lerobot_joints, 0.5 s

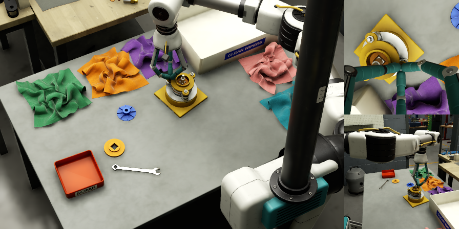R joints 95 22 -89 64 -96 92 -168, 671 -77 91, -7 -7 -100, 86 50 -9, 2, tips 0 -8 199, 6 2 198, -7 3 198. Torso joints 195. Base. Camera -283 482 1468, 49 -30 -82, -45 -89 6
{"j1.pos": 95.2, "j2.pos": 22.3, "j3.pos": -88.5, "j4.pos": 64.5, "j5.pos": -95.9, "j6.pos": 91.8, "j7.pos": -167.9, "grip.pos": 1, "thumb_x.pos": 0.0, "thumb_y.pos": -8.0, "thumb_z.pos": 198.5, "index_x.pos": 5.9, "index_y.pos": 2.2, "index_z.pos": 197.5, "middle_x.pos": -6.7, "middle_y.pos": 2.7, "middle_z.pos": 197.9, "t1.pos": 195.4, "forward.pos": 0.0, "left.pos": 0.0, "turn_left.pos": 0.0}

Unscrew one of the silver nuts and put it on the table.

{"j1.pos": 95.7, "j2.pos": 22.5, "j3.pos": -88.3, "j4.pos": 64.8, "j5.pos": -95.5, "j6.pos": 92.3, "j7.pos": -168.4, "grip.pos": 5, "thumb_x.pos": 0.0, "thumb_y.pos": -10.9, "thumb_z.pos": 198.7, "index_x.pos": 9.5, "index_y.pos": 3.7, "index_z.pos": 198.1, "middle_x.pos": -9.3, "middle_y.pos": 5.6, "middle_z.pos": 198.5, "t1.pos": 195.3, "forward.pos": 0.0, "left.pos": 0.1, "turn_left.pos": 0.0}
